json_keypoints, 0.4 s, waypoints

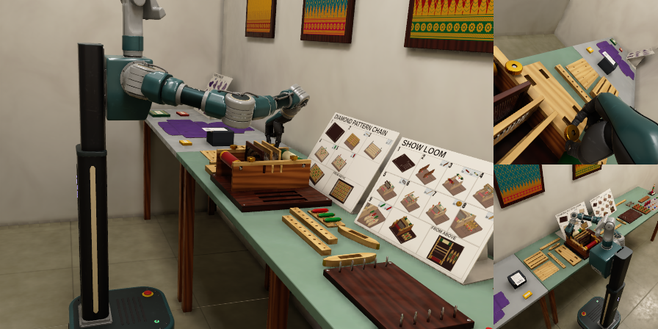R 573 -108 941, 0 0 -100, -26 97 0, 13, tips 12 27 125, 16 65 126, 6 45 69, -10 42 62, -22 40 57. Base. Camera -188 -1878 1348, 34 91 -25, 94 -34 5
{"arm": {"points": [572.6, -107.8, 1060.8, 576.9, -123.6, 940.8, 568.5, -92.1, 940.8], "thumb": [12.4, 27.5, 124.5], "index": [16.0, 65.0, 125.5], "middle": [6.4, 45.1, 69.2], "ring": [-9.6, 41.7, 62.0], "little": [-21.6, 40.3, 56.7]}, "base": [0.0, 0.0, 0.000]}

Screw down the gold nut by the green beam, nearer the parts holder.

{"arm": {"points": [572.7, -108.5, 1061.0, 577.0, -126.7, 941.0, 567.4, -89.3, 941.1], "thumb": [8.8, 24.5, 123.9], "index": [21.1, 68.9, 125.3], "middle": [6.4, 45.1, 68.4], "little": [-21.4, 40.3, 56.9]}, "base": [0.0, -0.6, 0.000]}
